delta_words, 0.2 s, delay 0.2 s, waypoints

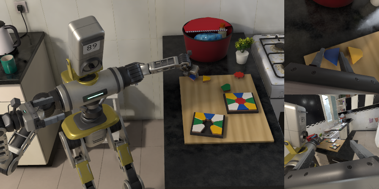R -366 817 1014, 86 9 51, 51 -3 -86, 110. L 220 1272 1828, 31 82 48, 84 0 -54, 44. Base. Camera 2131, -4 61 79, 100 7 0

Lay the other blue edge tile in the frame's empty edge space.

R away 1 L right 16 up 38 near 36 cw 7 close 12 B500500500
